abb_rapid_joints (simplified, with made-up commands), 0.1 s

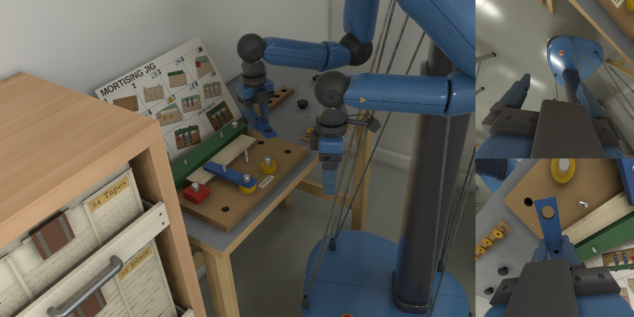R joints -32 -2 112 0 -110 -96, 363 -39 908, 0 0 -100, 79 62 0, 32. L joints 0 -51 145 0 -94 0, 139 216 925, 0 0 -100, 0 -100 0, 94. Torso joints 756. Base. Camera 93 1064 1596, 24 -78 -58, -97 -22 -11
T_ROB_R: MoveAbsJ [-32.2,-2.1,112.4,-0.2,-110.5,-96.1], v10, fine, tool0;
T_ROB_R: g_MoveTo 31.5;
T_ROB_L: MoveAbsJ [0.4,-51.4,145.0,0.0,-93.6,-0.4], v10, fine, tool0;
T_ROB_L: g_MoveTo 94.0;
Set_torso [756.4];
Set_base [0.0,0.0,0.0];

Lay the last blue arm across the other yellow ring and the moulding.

T_ROB_R: MoveAbsJ [-38.8,3.6,105.0,-0.1,-108.6,-104.5], v400, fine, tool0;
T_ROB_R: g_MoveTo 20.5;
Set_base [0.0,-0.1,0.0];
